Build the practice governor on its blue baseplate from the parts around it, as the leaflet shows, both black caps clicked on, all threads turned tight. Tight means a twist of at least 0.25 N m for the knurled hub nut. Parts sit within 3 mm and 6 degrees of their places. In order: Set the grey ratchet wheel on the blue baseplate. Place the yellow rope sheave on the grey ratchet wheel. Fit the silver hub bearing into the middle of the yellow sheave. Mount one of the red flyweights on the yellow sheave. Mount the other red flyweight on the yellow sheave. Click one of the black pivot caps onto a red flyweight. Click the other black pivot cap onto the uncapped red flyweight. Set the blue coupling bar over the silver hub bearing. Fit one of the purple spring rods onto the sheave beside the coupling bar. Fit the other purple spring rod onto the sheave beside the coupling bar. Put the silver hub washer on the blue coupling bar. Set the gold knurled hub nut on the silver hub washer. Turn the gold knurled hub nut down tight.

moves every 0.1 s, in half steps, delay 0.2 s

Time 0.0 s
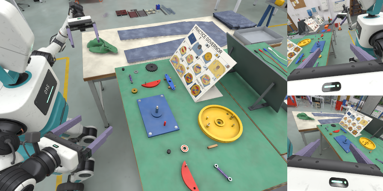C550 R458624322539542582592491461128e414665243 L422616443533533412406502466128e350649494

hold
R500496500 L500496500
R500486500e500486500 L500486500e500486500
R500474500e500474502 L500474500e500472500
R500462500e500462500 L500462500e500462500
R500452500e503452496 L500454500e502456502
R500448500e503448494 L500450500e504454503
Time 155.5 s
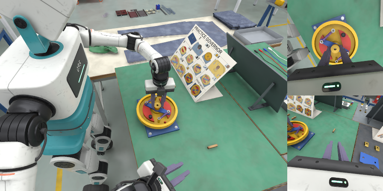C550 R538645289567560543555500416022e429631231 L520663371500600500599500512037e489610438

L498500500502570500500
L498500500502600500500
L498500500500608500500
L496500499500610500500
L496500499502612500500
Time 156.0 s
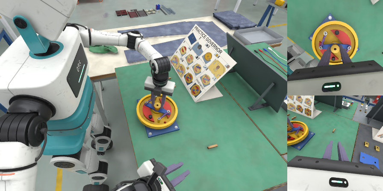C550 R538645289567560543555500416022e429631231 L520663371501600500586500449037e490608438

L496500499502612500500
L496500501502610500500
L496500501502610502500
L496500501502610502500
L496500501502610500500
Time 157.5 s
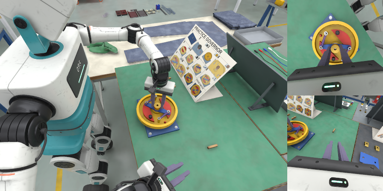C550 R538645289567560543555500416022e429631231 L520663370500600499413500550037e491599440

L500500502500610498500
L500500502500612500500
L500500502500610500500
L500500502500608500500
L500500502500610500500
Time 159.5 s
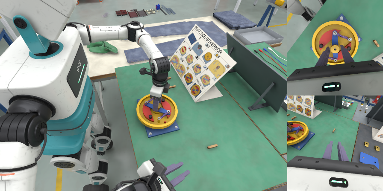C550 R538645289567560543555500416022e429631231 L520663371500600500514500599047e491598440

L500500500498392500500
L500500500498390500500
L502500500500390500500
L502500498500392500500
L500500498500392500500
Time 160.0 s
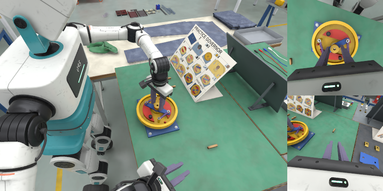C550 R538645289567560543555500416022e429631231 L520663371501600500415501553047e490599440

L498500500500390500500
L500500502498390500500
L500500500498392500500
L500500500500392500500
L500500500500390500500
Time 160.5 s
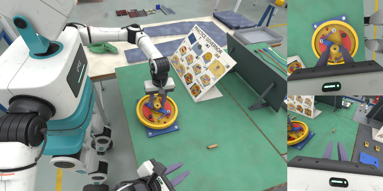C550 R538645289567560543555500416022e429631231 L520663371501600500407501463047e490601440

L500500500500390500500
L500500500500392500500
L500500500500392500500
L500500500500390500500
L500502500500390500500
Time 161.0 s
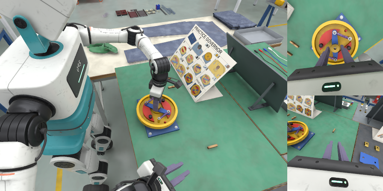C550 R538645289567560543555500416022e429631231 L520663371500600500485500401047e490603439

L500500500500392500500e496520497
L500500500500392500500
L500500500500390500500
L500500500500390500500
L500500500500392500500
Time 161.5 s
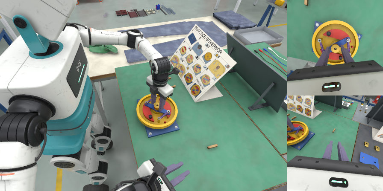C550 R538645289567560543555499416022e429631231 L520663371500600500578500438047e490608438

L500500500500392500500
L500500500500416500500
L498502500500460500500
hold
hold
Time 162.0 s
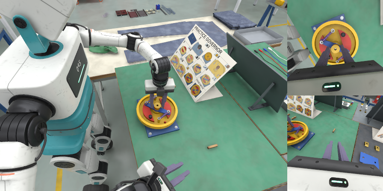C550 R538645289567560543555500416022e429631231 L520664371500600500599500513047e489611438

hold
L502498500500500500460
L502498500500500500460
L500500500500500500460
L498500500500500500461
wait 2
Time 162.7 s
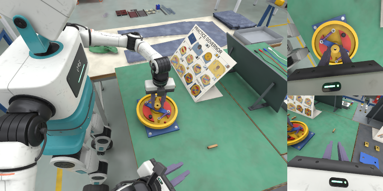C550 R538645289567560543555500416022e429631231 L520663371500600500599500513037e489611438

L498500500500526500500
L498500500500570500500
L498500500500600500500
L496502499500610500500
L496502499500610500500
L496502499500610500500
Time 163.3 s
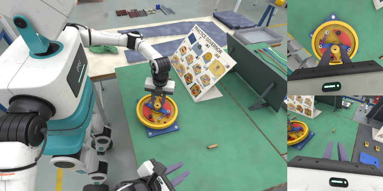C550 R538645289567560543555500416022e429631231 L520663371500600500591500459037e489608439

L496502499500612500500
L496502499500612500500
L496502501500610500500
L496502501500610500500
L496502501500612500500
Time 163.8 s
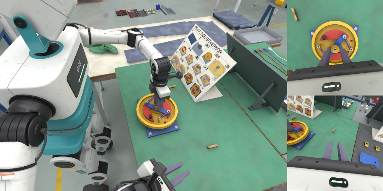C550 R538645289567560543555500416022e429631231 L520663371501600500511500401037e490605439

L496502501502612500500
L496502501502610500500
L495502503502610500500
L495502503502612500500
L495502503502612500500
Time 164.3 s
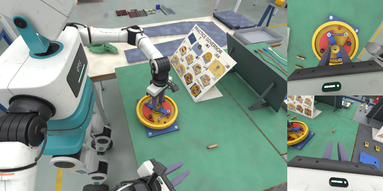C550 R538645289567560543555500416022e429631231 L520663370501600499420500441037e490602440

L497502504502610500500
L497502504502610498500
L497502504500610498500
L497502504500610500500
L497502504500612500500
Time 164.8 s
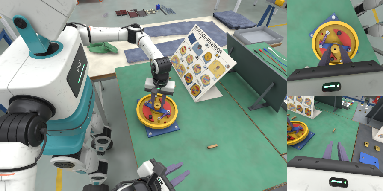C550 R538645289567560543555500416022e429631231 L520663370500600499408500540037e491600440

L499502504500612498500
L500502502500610498500
L500502502500610500500
L500502502500610500500
L500502502500610500500
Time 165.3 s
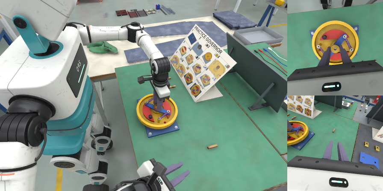C550 R538645289567560543555500416022e429631231 L520664371500600500489500599037e491598440

L500502502500610500500
L500502500500608500500
L498500500500584500510
L498500500500540500500
hold
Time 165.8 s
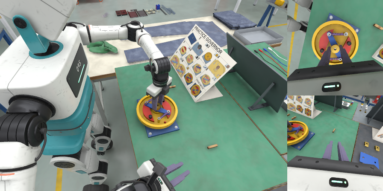C550 R538645289567560543555500416022e429631231 L520664371500600500579500562037e491597440

hold
L500500500500500500500
hold
L500500500500474500500
L500500500500430500500
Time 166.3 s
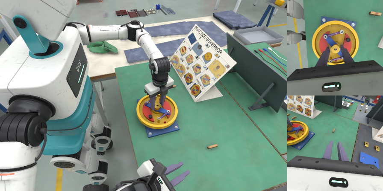C550 R538645289567560543555500416022e429631231 L520664371500600500585500553047e491596440

L500500500500400500500
L500500500500392500500
L500500500500392500500
L500500498500392500500
L500500500500390500500
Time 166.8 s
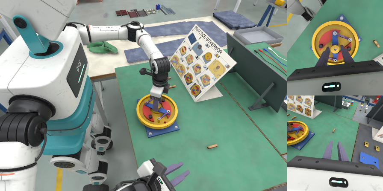C550 R538645289567560543555500416022e429631231 L520664371500600500514500599047e491598440

L500500500500390500500
L500500500500390500500
L500500500500392500500
L500500500498392500500
L500500500498390500500
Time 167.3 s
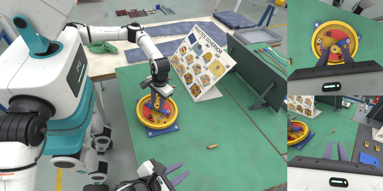C550 R538645289567560543555500416022e429631231 L520664371500600500421500562047e491599440

L500500500500390500500
L500500500500392500500
L500500500500392500500
L500500500500390500500
L500500498500390500500
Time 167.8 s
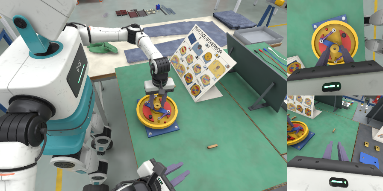C550 R538645289567560543555500416022e429631231 L520664371500600500407500463047e490601440

L500500500500392500500
L500500500500392500500
L500500500500390500500
L500500500500390500500
L500502500500392500500
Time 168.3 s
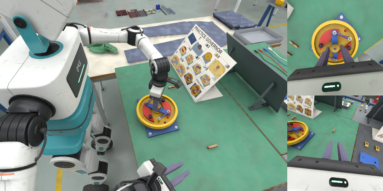C550 R538645289567560543555500416022e429631231 L520664371500600500485500401047e490604439

L500500500500392500500
L500500500500390500500
L500500500500390500500e497522495
L500500500500392500500
L500500500500392500500
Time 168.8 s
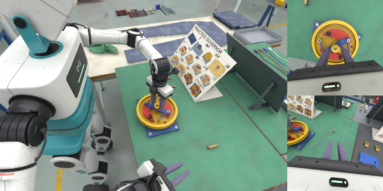C550 R538645289567560543555500416022e429631231 L520664371500600500578500438047e490607439

L500500500500392500500
L500500500500416500500
L500500500500460500500
L500500500
hold
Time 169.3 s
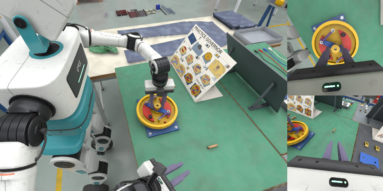C550 R538645289567560543555500416022e429631231 L520664371500600500599500513047e489611438

hold
L500500500500500502460
L500500500500500500460
L500500500500500500460
hold
hold
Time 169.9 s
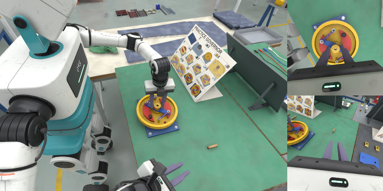C550 R538645289567560543555500416022e429631231 L520664371500600500599500513047e489611438

hold
hold
hold
L498500500500500500490
L498500500500500500490
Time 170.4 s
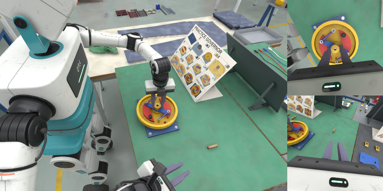C550 R538645289567560543555500416022e429631231 L520664371500600500599500513036e489611438

L498500500500526500490
L498500500500570500500
L498500500500600500500
L498500500502608500500
L496500499502610500500
L496500499500612500500
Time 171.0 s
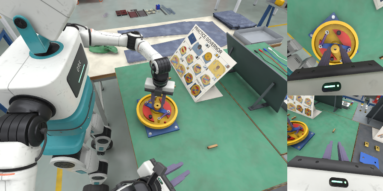C550 R538645289567560543555500416022e429631231 L520664371500600500591500459036e489608438

L496500501500612500500
L496500501502610500500
L496500501502610500500
L496500501502612500500
L496500501502612500500
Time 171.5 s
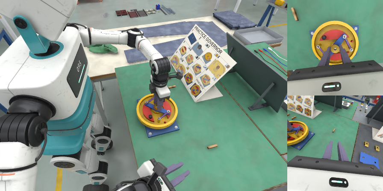C550 R538645289567560543555500416022e429631231 L520664371501600500511500401036e490605439

L496500501502610500500
L496500501502610500500
L495500503502612500500
L497500504502612498500
L497500504502610498500
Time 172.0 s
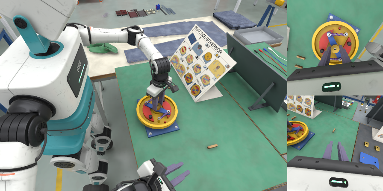C550 R538645289567560543555500416022e429631231 L520664370501600499419500441036e490602440

L497500504502610498500
L497500504502610498500
L497500504502610498500
L497500504500610498500
L498500502500612498500
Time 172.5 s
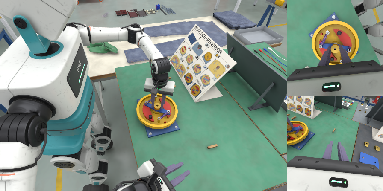C550 R538645289567560543555500416022e429631231 L520664370500600499408500540036e490600440

L498500502500612498500
L500500502500610498500
L500500502500610498500
L500500502500610500500
L500500502500610500500
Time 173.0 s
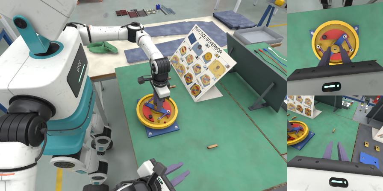C550 R538645289567560543555500416022e429631231 L520664371500600499489501599036e491598440

L498500502500610498500
L498500500500608500500
L498500500500584500511
L498500500500540500500
L498500500500510500500
